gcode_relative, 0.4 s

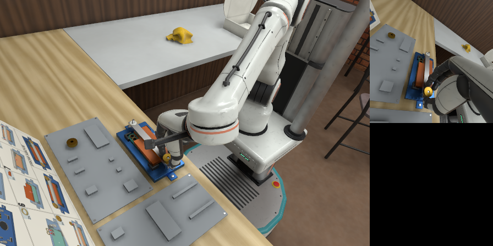R 524 52 67, -1 -1 -100, -33 -94 1, 30, tips 21 40 176, 34 92 178, 8 92 178, -13 58 86, -31 57 77. Base. Camera 837 396 616, -53 -52 -67, -77 63 12

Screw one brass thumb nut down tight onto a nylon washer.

G91 G1 X1.7 Y-1.6 Z-0.3 A0.3 B0.3 C46.8 S29.9
M100 (ring) -1.2 -0.1 2.9
M100 (little) 0.8 -0.1 0.7
